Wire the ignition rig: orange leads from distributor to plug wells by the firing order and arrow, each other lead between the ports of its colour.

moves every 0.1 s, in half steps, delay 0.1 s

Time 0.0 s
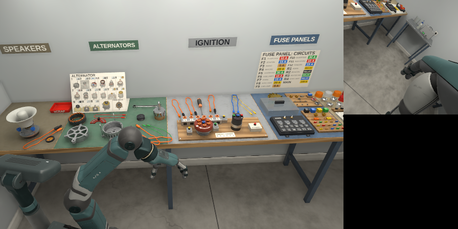C535 R495669395500600501600500509096t515488623i521606624m504606625e410685382

hold
R500496500
R500490500e500490500
R500480500e498478499
R500468500e497466501
R500460500e500460500
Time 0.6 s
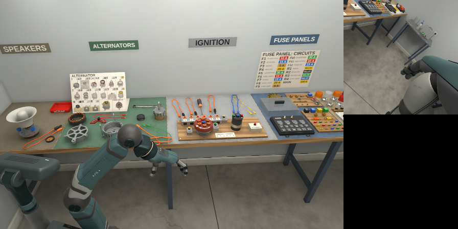C535 R494665395500600501600500510096t515488623i521606624m504606625e410683382

R500452500e506458501
R500450500e511458501
R502456501e506460501
R500460500e500460500
R500460500e498460499
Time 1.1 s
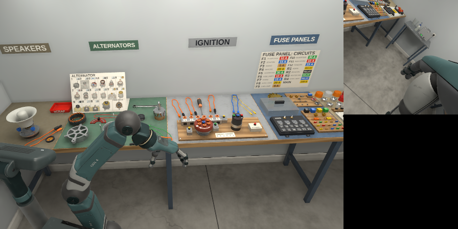C535 R495652395500600501600500510096t515488623i521606624m504606625e412672382

R500458500e500460500
R500462500e498460499
R500460500e498460499
R500460500e498460499
R500460500e500460500
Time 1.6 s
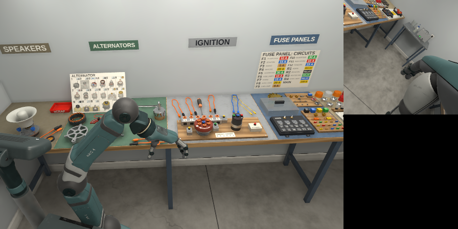C535 R494641395500600501600500510096t515488623i521606624m504606625e412660382

R500462500e498460499
R500462500e498460499
R500460500e498460499
R500458500e502460501
R500460500e500460500
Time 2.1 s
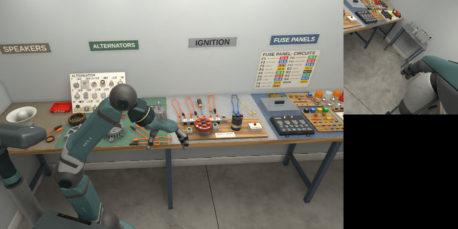C535 R494630395500600501600500510096t515488623i521606624m504606625e411649382

R500462500e498460499
R500462500e498460499
R500462500e500460500
R502464501e498462499
R500470500e492462498
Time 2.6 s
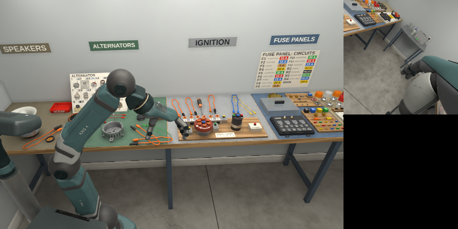C535 R494619395500600501600500510096t515488623i521606624m504606625e411638382

R500480500e489470499
R500490500e494486499
hold
hold
hold
hold
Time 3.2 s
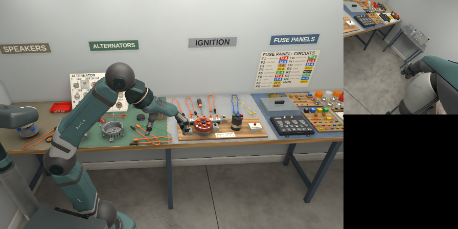C535 R495616395500600501600500510096t515488623i521606624m504606625e410632382

R500496500
R500490500e502492501
R500482500e500480500
R501472498e498470499
R500462500e500462500
R502454501e506458501
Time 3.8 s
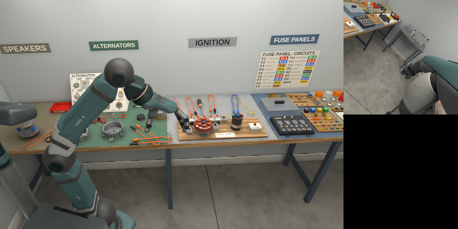C535 R494612395500600501600500509096t515488623i521606624m504606625e410629382

R502450501e511458501
R500454500e506460501
R500460500e500460500
R500460500e500460500
R500458500e500460500
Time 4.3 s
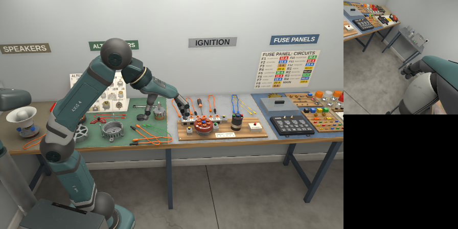C535 R495599395500600501600500510096t515488623i521606624m504606625e411617382

R500462500e498460499
R500460500e500460500
R500460500e500460500
R500460500e500460500
R500462500e498460499
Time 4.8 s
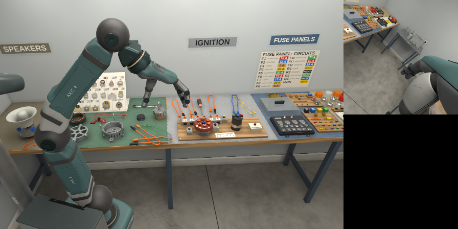C535 R495588395500600501600500510096t515488623i521606624m504606625e412606382

R500460500e498460499
R500460500e500458500
R500458500e502460501
R500460500e502460501
R500460500e500460500
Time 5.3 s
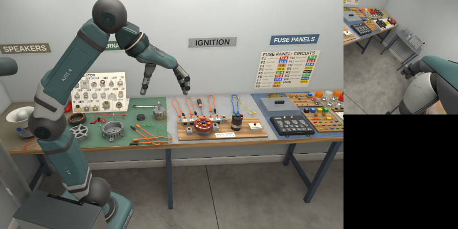C535 R494577395500600501600500510096t515488623i521606624m504606625e411595382

R500462500e498460499
R500460500e498460499
R500462500e498460499
R500468500e494462499
R500476500e489466499
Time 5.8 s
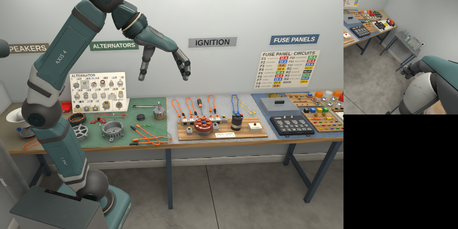C535 R494566395500600501600500510096t515488623i521606624m504606625e411584382

R500486500e494480499
hold
hold
hold
B500500496
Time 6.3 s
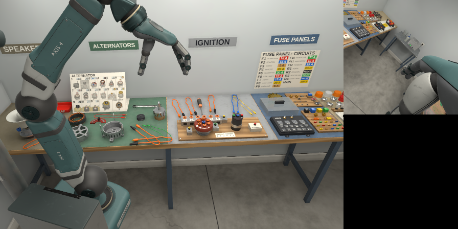C535 R494563395500600501600500510096t515488623i521606624m504606625e410579382

B500500489
B500500480
R503500499 B500500472
B500500464
B500500457
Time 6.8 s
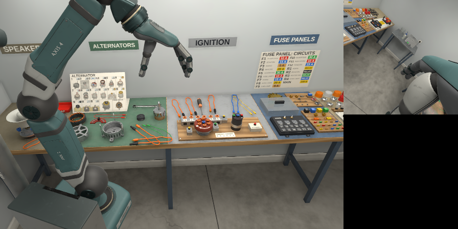C535 R496563391500600501600500504096t515488623i521606624m504606625e411579383

B500500451
B500500445
B500500439
B500500434
B500500430
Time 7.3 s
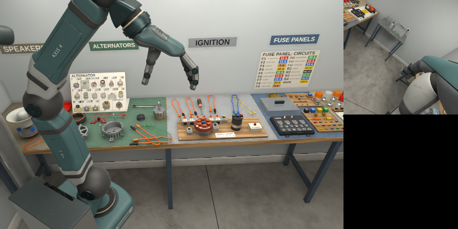C535 R499563376500600501599500484096t515488623i521606624m504606625e413579385

B500500426
B500500423
B500500420
B500500419
B500500418
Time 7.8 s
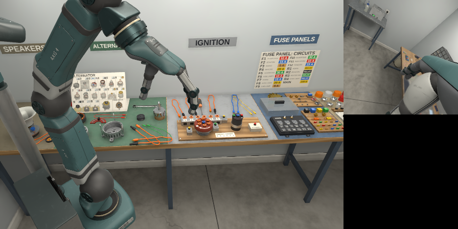C535 R497563354500600501590500457096t515488623i521606624m504606625e418579387

B500500418
B500500419
B500500421
R498500499 B500500423
B500500427
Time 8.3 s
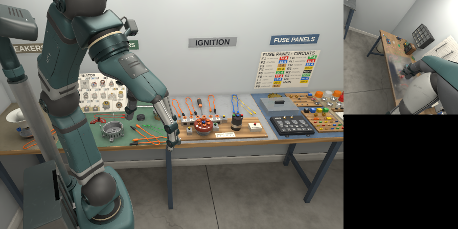C535 R489563332500600501573500431096t515488623i521606624m504606625e424579387

B500500431
B500500436
B500500441
B500500447
B500500453
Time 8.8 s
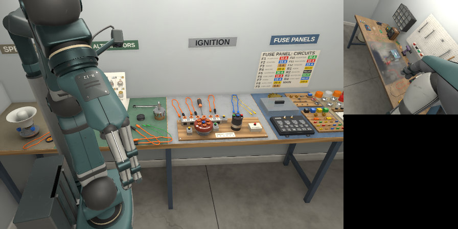C535 R477563316500600500553500415096t515488623i521606624m504606625e428579386

B500500460
R500500500 B500500467
B500500475
B500500484
R502500501 B500500492
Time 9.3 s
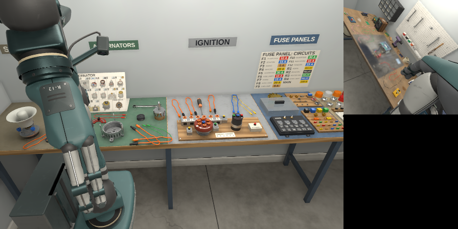C535 R469563309501600500540500408096t515488623i521606624m504606625e431579385

B501500498
B504500501
B508500503
B512500504
B516500505
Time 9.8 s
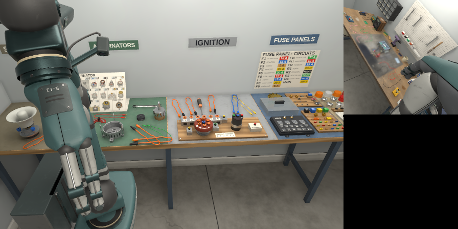C535 R470563308501600500539500408096t515488623i521606624m504606625e432579385

B520500506
B524500508
B528500509
B531500509
B535500510
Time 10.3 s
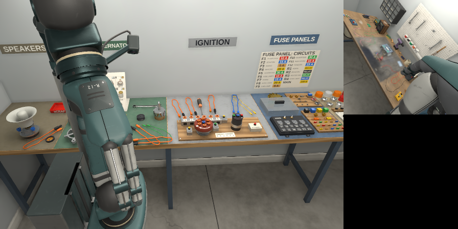C535 R483563310501600500541500409096t515488623i521606624m504606625e444579386

B539501512
B542501513
B545501512
B549501513
B552501514
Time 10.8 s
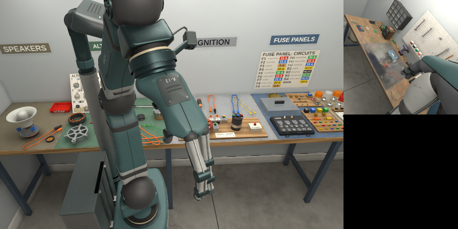C535 R508563314501600500545500411096t515488623i521606624m504606625e465579388

B555501515
B557501516
B559501517
B562501517
B565501518
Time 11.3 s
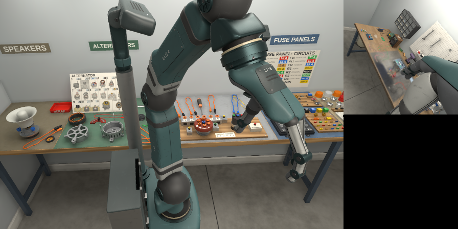C535 R542563321501600500551500414096t515488623i521606624m504606625e494579392

B567501519
B568501520
B569501520
B571502521
B572502521
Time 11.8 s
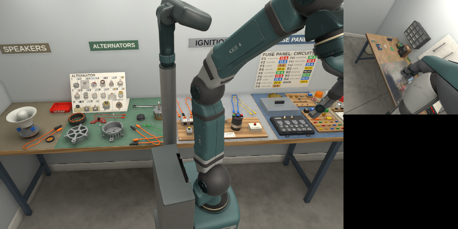C535 R582563332501600501557500418096t515488623i521606624m504606625e530579400

B574502520
B574501520
B574502521
B575502522
B575502521
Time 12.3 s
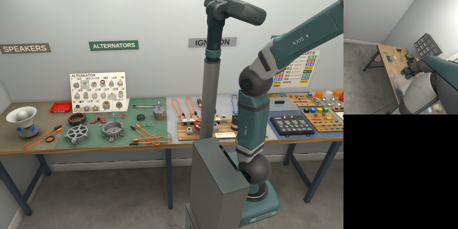C535 R625563348501600501564500423096t515488623i521606624m504606625e567579411

B574501520
B574501520
B574502521
B573502522
B571501519
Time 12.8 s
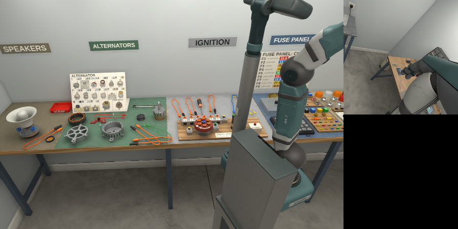C535 R668563367501600501570500428096t515488623i521606624m504606625e605579425

B570501519
B569502521
B567502520
B565501517
B563501516
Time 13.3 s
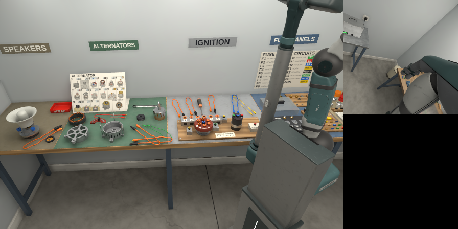C535 R706563389500600501575500434096t515488623i521606624m504606625e638579442

B561501518
B558501517
R498498499 B556501516
B553501515
B550501514
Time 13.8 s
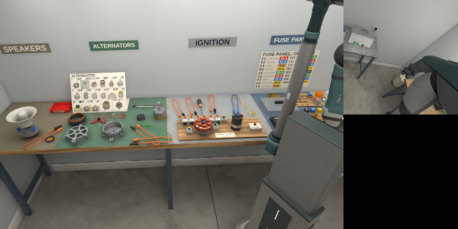C535 R737563409500600501579500439096t515488623i521606624m504606625e666579458

B547501513
B544501512
B540501511
B536501509
B533500508
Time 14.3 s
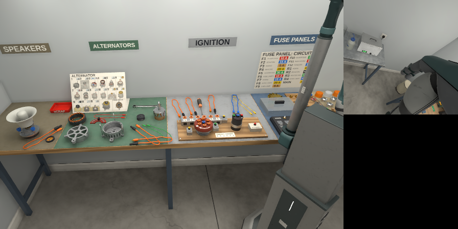C535 R760563427500600501582500443096t515488623i521606624m504606625e687579471

B529500507
B526500508
B522500507
B518500505
B513500504
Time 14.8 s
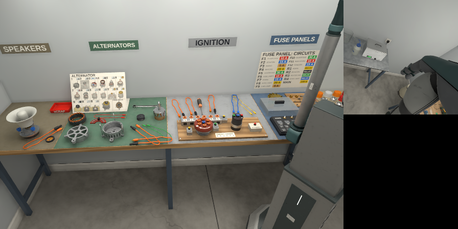C535 R774563438500600501584500446096t515488623i521606624m504606625e699579480

B509500504
B506500503
hold
hold
hold
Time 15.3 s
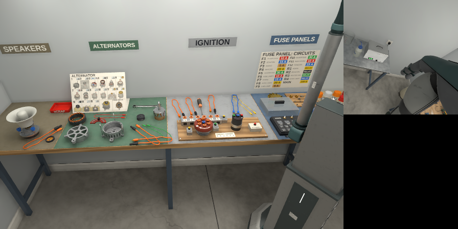C535 R778563441500600501584500446096t515488623i521606624m504606625e703579483

hold
hold
hold
hold
hold
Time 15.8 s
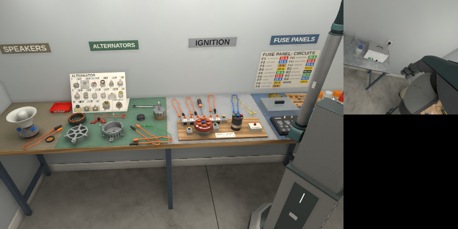C535 R777563441500600501585500447096t515488623i521606624m504606625e703579483

Rm500497500
Ri498500500m500480498
Ri496500500m500453483
Ri495500500m502443459
Ri496500500m502458453
Rm502482465
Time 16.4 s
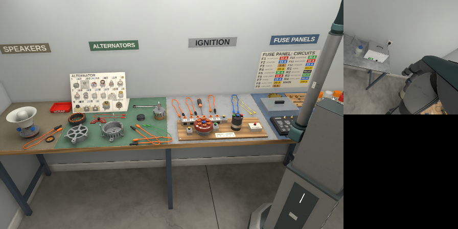C535 R777563441500600501585500447076t515488623i517605624m505552599e703579483

hold
hold
R552518512496482500500t500502501i499496501
R603538525492462498500t500511501i500483499
R623546535491458500500
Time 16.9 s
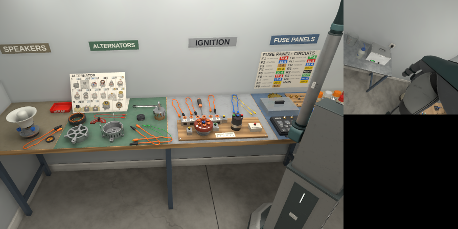C535 R784565443501600498589499455070t515488623i515603624m506543575e703579482

R620548545492460498500t500513501i500487494
R612550558491460496500i501487483
R606550571491462496500t500505499i501489485
R599552581493462497500i501490489
R593554587494464495500t500504494i501491497
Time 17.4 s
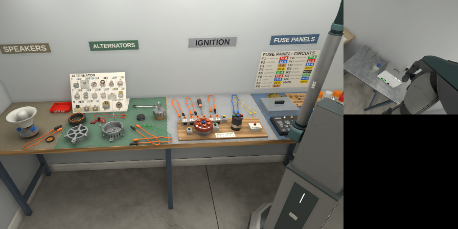C535 R815579456503599490599496491042t515504625i516577609m506543575e711578475

R583554595494464495500t500510487i501489500
R575554603494464495500t500512483i500495500
R568556608494464495500t500510486i500495500
R559558613495466493500t501509493i500497500
R548560617495466493500t501509498
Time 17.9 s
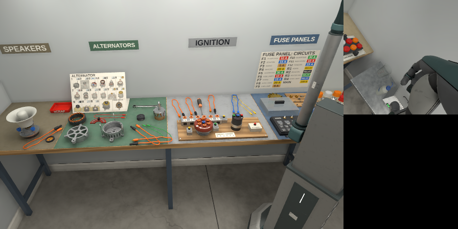C535 R836594481511598485597493525023t516517608i517567608m506543575e720578474

R539560621495466493500i500498499
R532560622495466493500t501508497i502491496m500500498
R525558623495468493500t501503500i500499500m500501500
R515560625496468494500t501502500i500501501
R505560627496468494500t500501500i499503501
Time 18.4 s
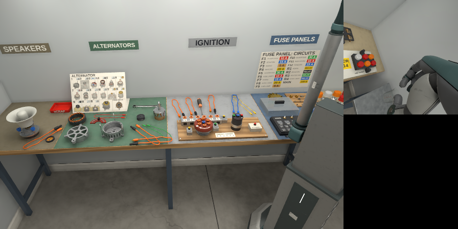C535 R845610512521596484584490553010t517527606i518561607m506543574e728578477

R496560627496468494500t500502500i499502500
R488562625496470494500i500501500
R480562624497470492500
R472560622497470492500
R466560621496470494500
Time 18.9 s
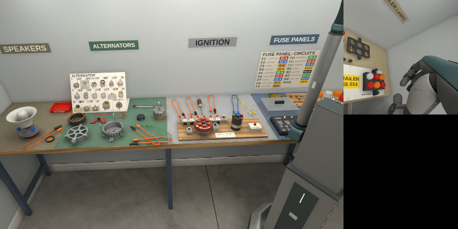C535 R844626544531594488565489575010t517529606i518565607m506544574e734580483

R462560619497470492500
R452562617497470492500
R440562611497470492500
R436560609499470493500
R435560606499472493500
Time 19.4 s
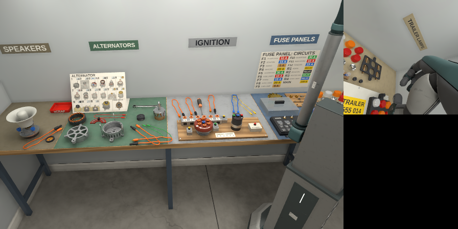C535 R832643574540591494540488591010t517529606i518565607m506544574e737582491

R427560600499472493500
R417560593499470493500
R410558590499470493500
R409560587499472493500
R405560581500472491500
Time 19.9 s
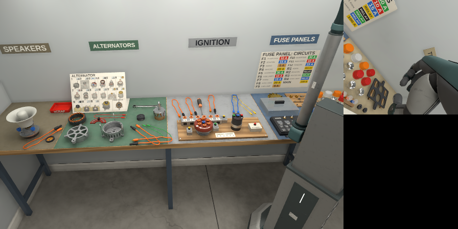C535 R812659600547588504514488598010t517529606i518565607m506544574e737584500

R399558576500472491500
R394558567499472493500
R390556562501472494500
R388558557502472492500
R388556552502472492500
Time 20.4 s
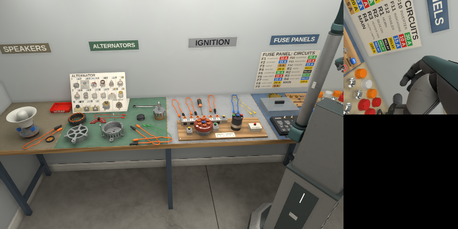C535 R785675618551584517487489598010t517529606i518565607m506544574e734588510

R383556544502472492500
R379554535502472492500
R379554530502472492500
R378554528502472492500
R376554518503472493500
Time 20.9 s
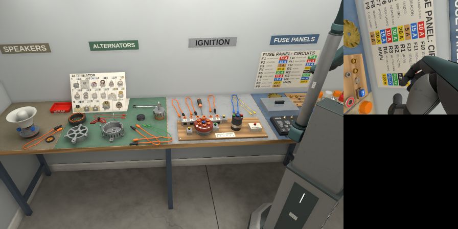C535 R754690629551580531460490591010t517529606i518565607m506544574e728592520

R376552504503472493500
R374550499503472493500
R374552495503472493500
R375550488503472493500
R376548480503472493500
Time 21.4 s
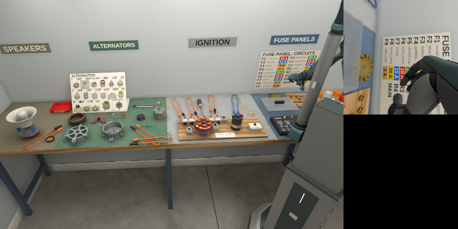C535 R721704630547575547437491577010t517529606i518565607m506544574e718596528

R376548471503472493500
R376546467503470493500
R380546460505470494500
R383546452505470494500
R385544444505470494500
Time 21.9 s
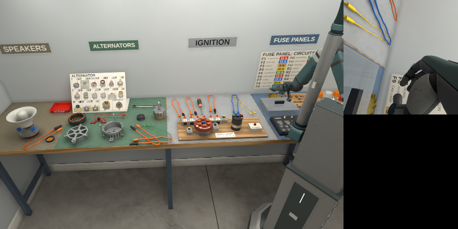C535 R688717621538569562418494557010t517529606i518565607m506544574e705602532

R387542439505470494500
R391544436508470493500
R394546440508470493500
R406554455507474495500
R422560478506480496500
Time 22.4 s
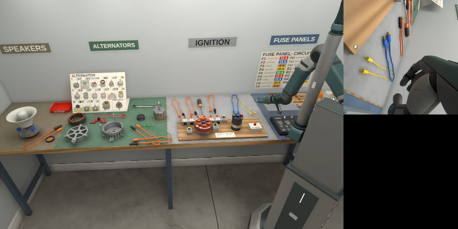C535 R659729606523562575405498531010t517529606i518565607m506544574e689609534

R444560502504486495500
R460558518504492495500
R469556527504494497500
R474548527504496497500
R484530515503498499500
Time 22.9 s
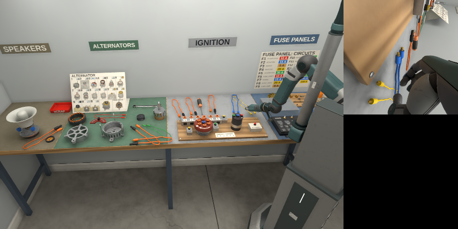C535 R646745610518558579402500522010t517529606i518565607m506544574e679625540

hold
hold
hold
hold
hold
R508514502500502500500
